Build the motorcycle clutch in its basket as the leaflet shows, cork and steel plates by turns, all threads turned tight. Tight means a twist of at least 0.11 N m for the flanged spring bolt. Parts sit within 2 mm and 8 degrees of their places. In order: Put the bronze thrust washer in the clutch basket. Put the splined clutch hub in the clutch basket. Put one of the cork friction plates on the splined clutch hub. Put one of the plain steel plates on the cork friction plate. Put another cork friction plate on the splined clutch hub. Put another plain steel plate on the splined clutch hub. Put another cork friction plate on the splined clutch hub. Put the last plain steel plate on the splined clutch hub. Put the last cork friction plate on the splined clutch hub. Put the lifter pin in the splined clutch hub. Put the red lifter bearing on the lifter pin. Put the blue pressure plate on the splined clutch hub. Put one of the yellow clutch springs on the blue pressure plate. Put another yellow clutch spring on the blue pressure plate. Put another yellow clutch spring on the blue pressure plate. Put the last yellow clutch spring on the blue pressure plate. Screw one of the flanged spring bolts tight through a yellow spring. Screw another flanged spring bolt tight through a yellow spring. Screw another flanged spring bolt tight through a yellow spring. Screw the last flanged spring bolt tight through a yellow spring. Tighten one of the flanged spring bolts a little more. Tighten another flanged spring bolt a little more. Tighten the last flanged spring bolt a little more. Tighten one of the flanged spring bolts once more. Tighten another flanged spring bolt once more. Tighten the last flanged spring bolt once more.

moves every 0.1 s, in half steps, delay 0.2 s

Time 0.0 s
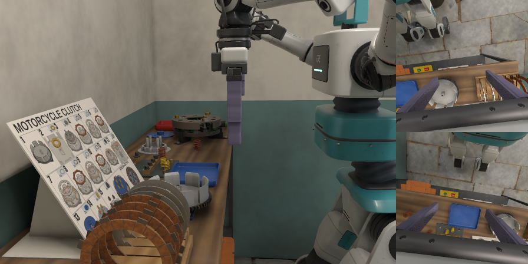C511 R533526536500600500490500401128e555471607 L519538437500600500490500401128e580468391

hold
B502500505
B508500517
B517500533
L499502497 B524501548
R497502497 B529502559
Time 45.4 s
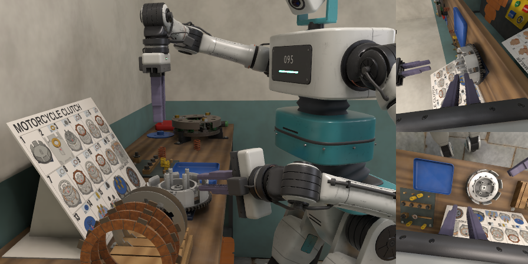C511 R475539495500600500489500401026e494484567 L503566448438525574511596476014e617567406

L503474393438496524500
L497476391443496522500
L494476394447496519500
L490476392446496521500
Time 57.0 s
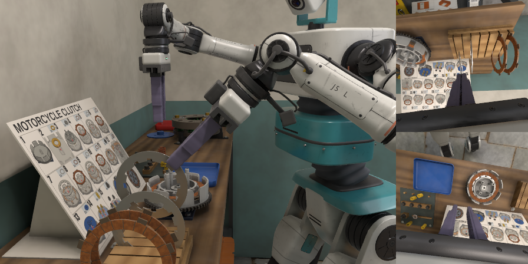C511 R475539495500600500489500401026e494484567 L489544414432571516490513401002e595536379

L511496584565494488500
L513506590558494489500
L515512590556496491500
L515518590557496489500
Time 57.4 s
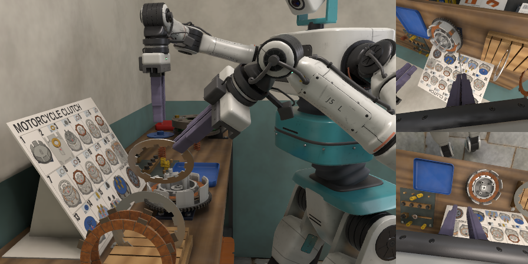C511 R475539495500600500489500401026e494484567 L491541430436562546498558419002e592542383

L514530592562496487500
L515538590567494489500
L513546573561494488500
L510550549548496489500
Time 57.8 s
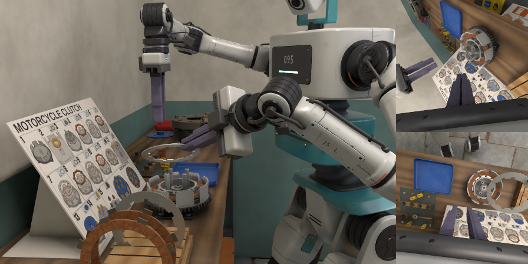C511 R475539495500600500489500401026e494484567 L494546451439541568507588454002e597556392

L504546528528498494500
L501534509
L501516503
hold
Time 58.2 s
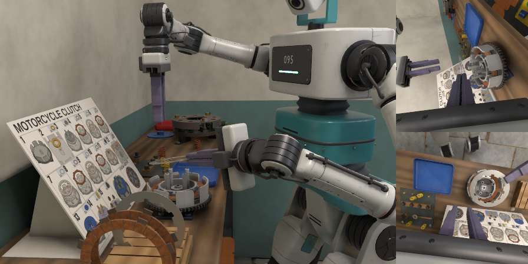C511 R475539495500600500489500401026e494484567 L496556460439522576514598483002e607568407

L500500500
hold
L500502500502500501500
L501514498504502502500
L500530496
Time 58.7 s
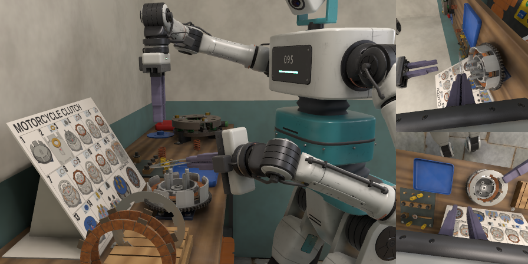C511 R475539495500600500489500401026e494484567 L496558461439522576514597482002e608569407

L500542496
L501546498
L500536500
L500524500500500500512
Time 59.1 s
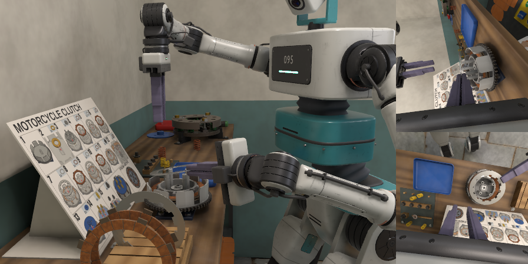C511 R475539495500600500489500401026e494484567 L496564460440521577513598484002e609570410

L500510500
L500502500
hold
hold
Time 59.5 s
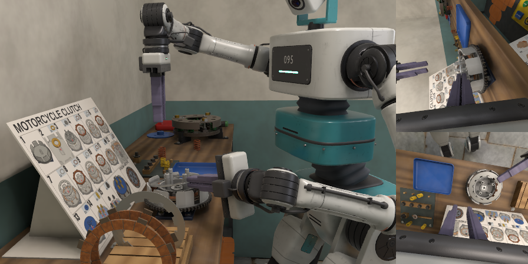C511 R475539495500600500489500401026e494484567 L496570460440521577513598484002e610571412

hold
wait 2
L510498487
L523494471
L536488450497500503500e531486487
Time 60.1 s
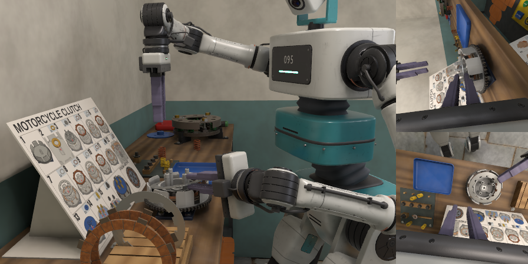C511 R475539495500600500489500401026e494484567 L496569460440521577513598484014e610571412

L543484431490500504507e537478478
L535478415469498511500
L521476401447496519500
L509476389436496523500
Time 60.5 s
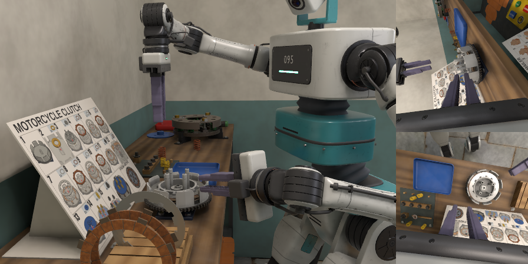C511 R475539495500600500489500401026e494484567 L504566447438524575510597477014e617568408

L499476383438496524500
L493476385443496522500
L492478388449494520500
L489476390451494519500
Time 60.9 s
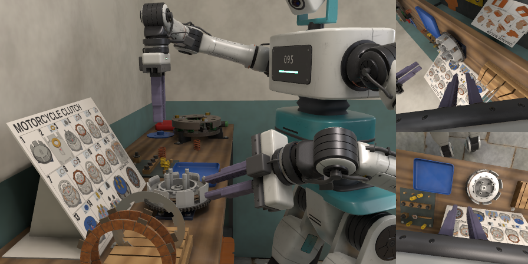C511 R475539495500600500489500401026e494484567 L506561422430543557496577436021e622558398

L486478388449496520500
L479482388441494523500
L475486392435492525500
L468494415441494523500
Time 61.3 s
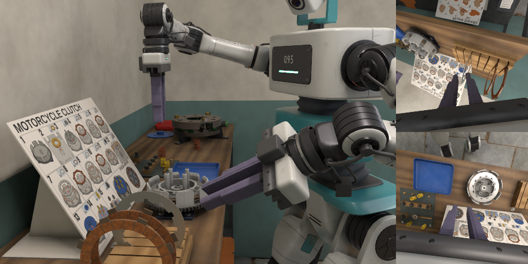C511 R475539495500600500489500401026e494484567 L503556397421550535488544411021e622552393

L463502442451494519500
L466510471469496511500
L473512493
L485508500
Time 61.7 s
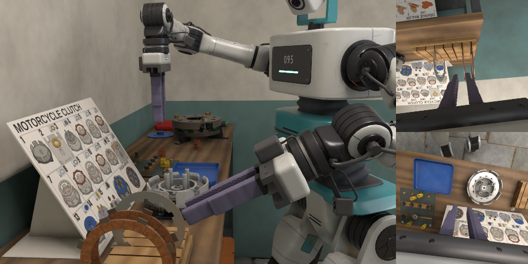C511 R475539495500600500489500401026e494484567 L496555380412547512488503401021e621552392

hold
hold
hold
L488506502
L478510502
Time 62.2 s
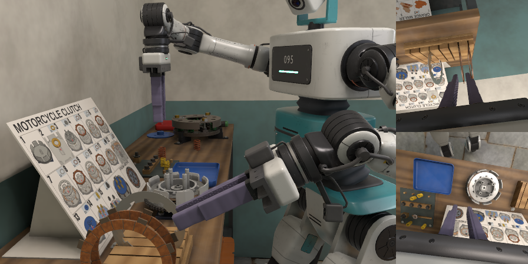C511 R475539495500600500489500401026e494484567 L493556380412546510489501401021e619553392

L471512501
L471514501
L478512502
L483508504
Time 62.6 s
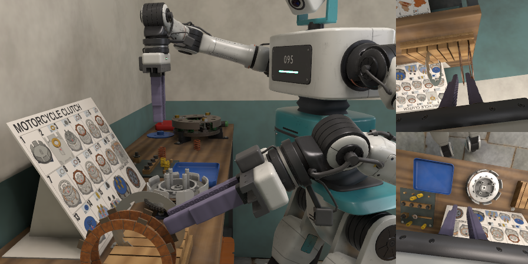C511 R475539495500600500489500401026e494484567 L489558380412546510489501401021e616553391

L491504501
hold
L500500500
L500500500500500500480
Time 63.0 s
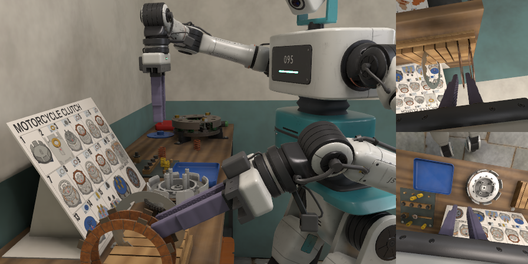C511 R475539495500600500489500401026e494484567 L485560380412546510489501401021e613554391

hold
hold
hold
hold
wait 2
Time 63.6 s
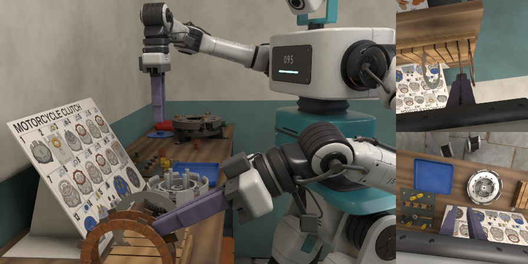C511 R475539495500600500489500401026e494484567 L485560380412546510489501401003e613554391

hold
L500484500
L500462500
L500432500
L500406500
L500390500
